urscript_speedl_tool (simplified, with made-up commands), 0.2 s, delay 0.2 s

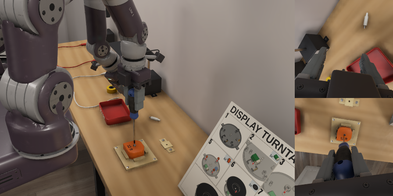R -32 525 833, 0 100 -1, 69 -1 -72, 33. L -51 601 1078, 48 82 31, -43 53 -73, 73. Base. Camera 1589, 1 52 85, 100 -1 0

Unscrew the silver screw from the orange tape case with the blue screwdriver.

right: speedl(in_tool([0.001, 0.003, 0.000, 0.01, 0.03, 2.09]), a=5)
right: rq_move(251)
left: speedl(in_tool([0.000, 0.000, 0.000, 0.00, 0.00, 0.00]), a=5)
left: rq_move(56)
set_base([0.000, 0.000, 0.00])
